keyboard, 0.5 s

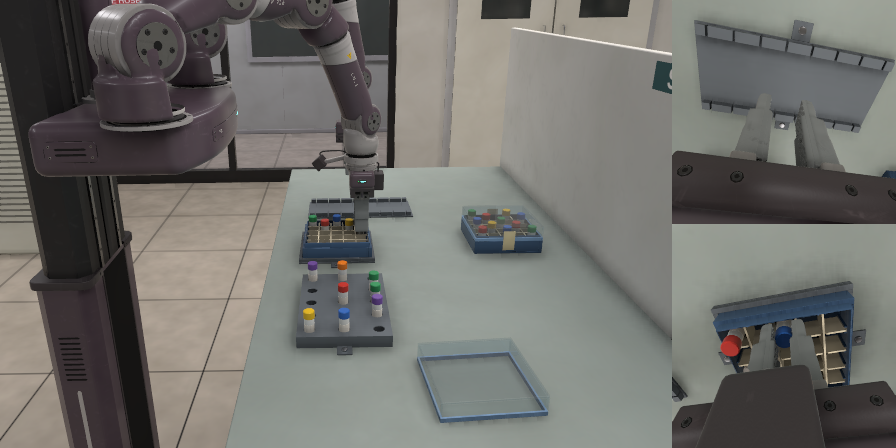R 48 452 1192, 0 100 0, 0 0 -100, 16. L 42 404 1452, -1 100 0, 100 1 0, 26. Base. Camera 510, -1 35 93, 100 1 0

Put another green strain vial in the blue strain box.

R> r2 z13
